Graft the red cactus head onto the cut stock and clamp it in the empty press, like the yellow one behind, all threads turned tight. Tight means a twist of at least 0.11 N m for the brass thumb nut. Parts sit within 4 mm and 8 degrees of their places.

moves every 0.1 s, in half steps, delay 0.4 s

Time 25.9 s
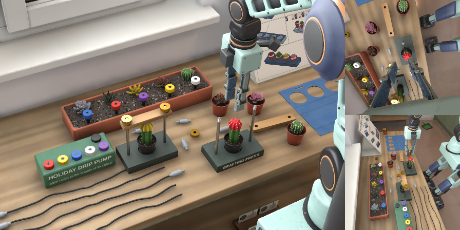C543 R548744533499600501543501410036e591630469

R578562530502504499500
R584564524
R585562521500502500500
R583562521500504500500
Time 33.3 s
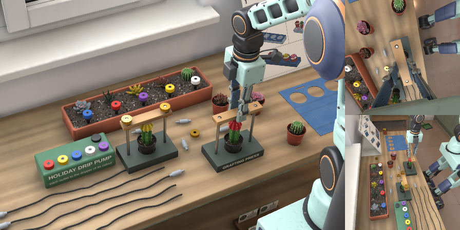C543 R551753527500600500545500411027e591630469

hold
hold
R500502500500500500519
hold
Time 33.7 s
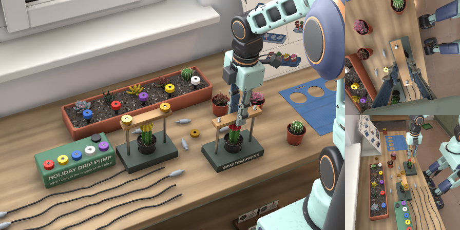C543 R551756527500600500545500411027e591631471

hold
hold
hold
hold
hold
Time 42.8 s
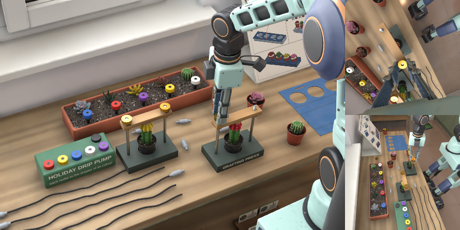C543 R539749521500600501509501400025e590630468

R502500499498606501500
R502500499496606502500
R502500499496604502500
R502500499498606501500
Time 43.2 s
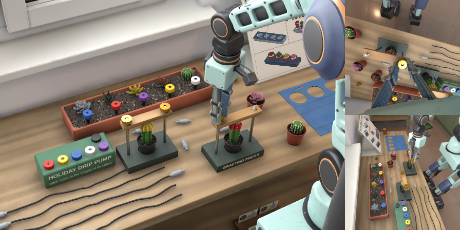C543 R539749521500600501436501423025e588630467

R502500499498606501500
R502500499498606501500
R502500499498604501500
R502500499498604501500
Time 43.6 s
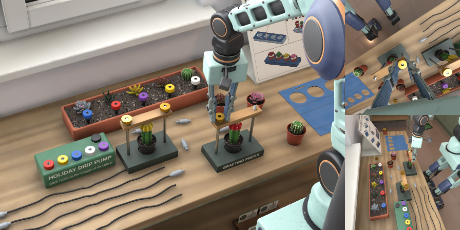C543 R539749521500600500400500491025e587630467

R502498499498606501500
R502498499498606501500
R502498499498606501500
R502498499498606501500
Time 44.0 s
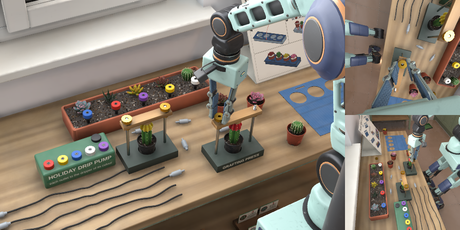C543 R539749521500600500423500563025e586630466

R502498499497604499500
R502498499497598499500
R502498499498568501500
R502498499500536500500
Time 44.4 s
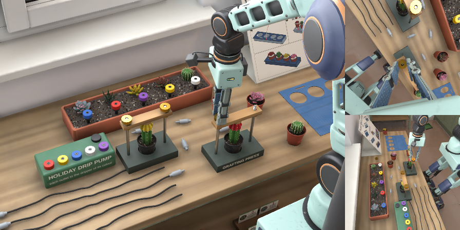C543 R539749521500600500491500600025e585630465

R502498499500520500500
R502498499498516501500
R502498499499516498500
R502498499499516498500
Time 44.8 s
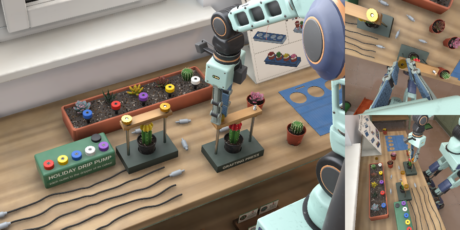C543 R539749521500600500555500584025e585630464

R502500499497516499500e491500496
R502500499500516500500e479502486
R502500499500516500500e469502480
R502500499500516500500e467502479
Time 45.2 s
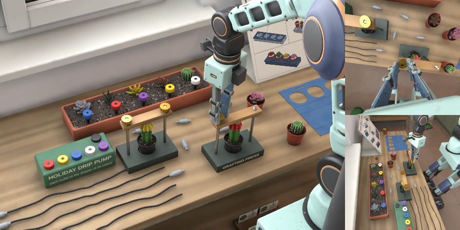C543 R539749521500600500566500575025e584630464

R502500499499516498500e467504479
R502500499499516498500e466506477
R502500499500512500500
hold
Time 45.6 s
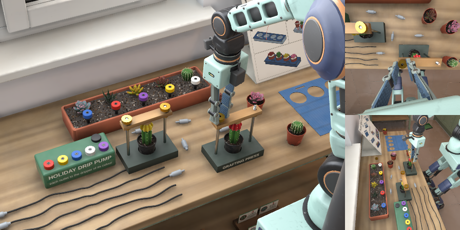C543 R539749521499600500575500566025e581630462

hold
R502500499500498500510
hold
hold
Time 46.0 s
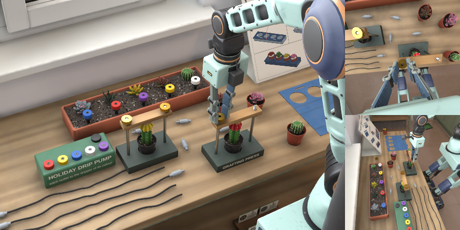C543 R539749521500600500582500557025e575631457

R498500501
R498500501499486498500
R500500500499440498500
R500500500500400500500
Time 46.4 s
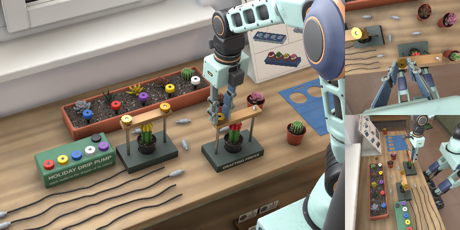C543 R539749521499600500582500557029e575630457

R500498500501382502500
R500500500503380501500
R500500500502380499500
R500500500502378499500
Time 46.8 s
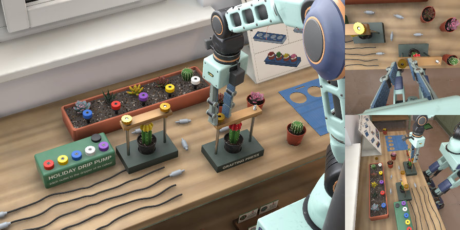C543 R539749521500600499570500572035e575631458

R498500501500380500500
R500500500500380500500
R500500500500378500500
R500500500502380499500
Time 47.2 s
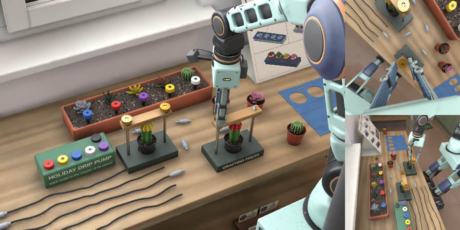C543 R539749521500600500489500599035e578630460

R500500500502380499500
R500500500500380500500
R500500500500378500500
R500500500502380499500e499500498
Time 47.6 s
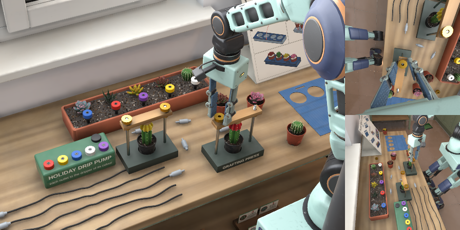C543 R539749521500600500422500563035e579630461

R500500500502380499500
R499500498502380499500
R501500502502380499500
R500500500500380500500
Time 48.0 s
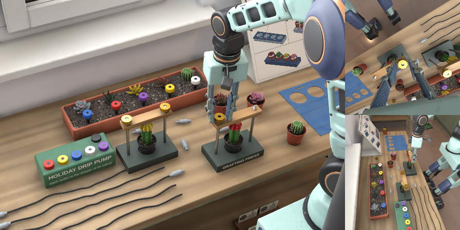C543 R539749522500600500405500467035e581630462

R500500500500378500500
R500500500502380499500
R500500500502380499500
R500500500502380499500
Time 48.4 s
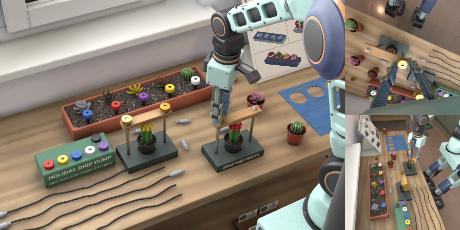C543 R539749521500600501466501406035e581630462

R500500500502382499500
R500498500500380500500
R500500500500380500500
R500500500502392499500
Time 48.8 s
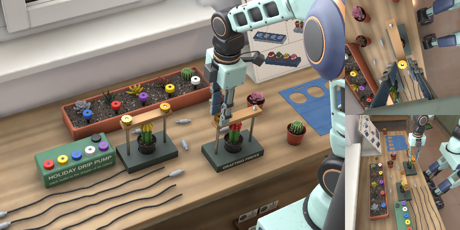C543 R539749521500600500554500416035e583630463

R500500500502430499500
R500500500500466500500
R500500500500482500500
R500500500500484500500
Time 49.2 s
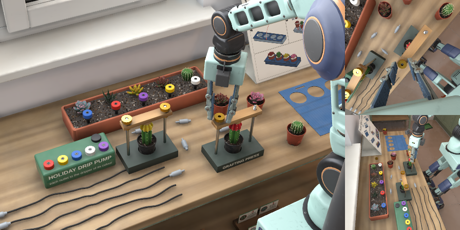C543 R539749522500600500599500489035e584630464

R500500500500484500500
R500500500500484500500
R500500500500482500500
R500500500500482500500
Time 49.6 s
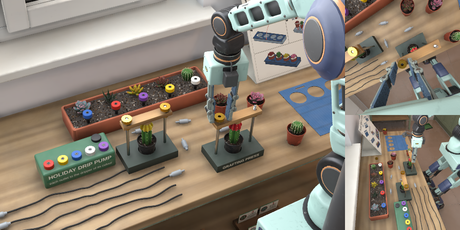C543 R539749522500600500597500523035e584630464

R500500500500484500500
R500500500500484500500
R500500500500482500500
R500500500500482500500
